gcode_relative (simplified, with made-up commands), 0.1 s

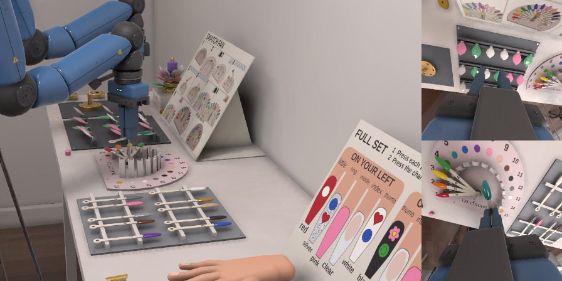R 396 -2 104, 0 -1 -100, 51 -86 1, 7. L 472 375 134, 1 0 -100, 0 -100 0, 31. Base. Camera 148 -1572 594, 26 92 -31, 96 -27 1

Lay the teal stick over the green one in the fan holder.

T1 G91 G1 X10.1 Y21.0 Z-2.7 A0.2 B-0.2 C4.2 S0.0
